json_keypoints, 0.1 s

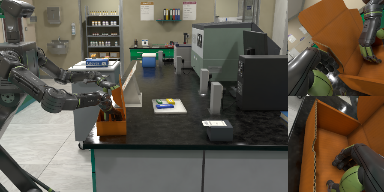R 509 -51 17, 0 2 -100, 49 87 1, 34, tips 16 24 123, 21 72 125, 4 73 125, -13 76 122, -28 78 110. L 524 127 123, 33 -36 -87, -58 65 -49, 46, tips 14 -17 124, 20 -77 125, 4 -78 125, -13 -78 122, -27 -80 110. Base. Camera 568 -1660 600, 8 97 -25, 100 -8 -1
{"right": {"points": [509.0, -52.5, 136.5, 495.8, -73.9, 16.1, 522.1, -27.1, 16.9], "thumb": [15.7, 24.0, 122.8], "index": [21.2, 72.4, 124.8], "middle": [4.1, 72.9, 124.7], "ring": [-12.9, 75.8, 121.7], "little": [-27.9, 77.7, 109.6]}, "left": {"points": [484.7, 170.3, 227.2, 504.9, 148.0, 106.5, 543.2, 105.5, 138.6], "thumb": [14.5, -16.6, 124.0], "index": [20.3, -76.9, 125.2], "middle": [3.8, -77.7, 125.3], "ring": [-12.7, -78.4, 121.6], "little": [-27.3, -80.1, 109.6]}, "base": [0.0, 0.0, 0.000]}

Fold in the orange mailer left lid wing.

{"right": {"points": [506.5, -55.0, 121.1, 490.8, -81.2, 1.2, 519.9, -29.1, 0.9], "thumb": [15.1, 19.7, 123.9], "index": [21.0, 74.2, 125.4], "middle": [4.0, 74.2, 124.8], "little": [-28.0, 77.8, 109.6]}, "left": {"points": [477.4, 133.9, 232.4, 501.2, 114.9, 111.7, 545.1, 77.5, 144.5], "thumb": [14.6, -16.4, 124.0], "index": [21.1, -77.7, 125.3], "middle": [3.8, -78.1, 125.3], "ring": [-12.7, -78.5, 121.6], "little": [-27.3, -80.2, 109.6]}, "base": [0.1, -0.1, 0.000]}
